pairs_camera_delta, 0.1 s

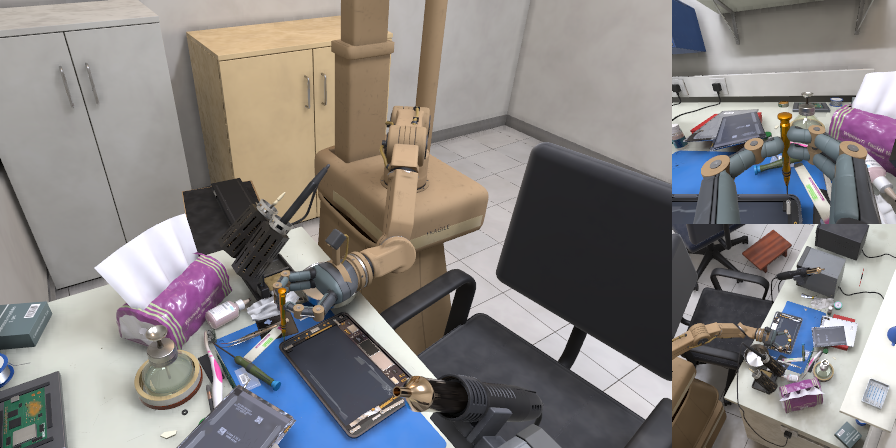R -80 120 697, -80 32 -51, -60 -44 66, 2, tips 0 -7 107, 10 9 110, -10 9 110. Camera 1337, 0 -83 -55

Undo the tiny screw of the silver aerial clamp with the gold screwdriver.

position x=+1 y=+2 z=+2 rotation rx=+0.0 ry=+7.1 rz=+4.7 grip=-2 thumb thumb_x=+0 thumb_y=+15 thumb_z=-17 index index_x=+0 index_y=-11 index_z=-5 middle middle_x=+0 middle_y=-13 middle_z=-7
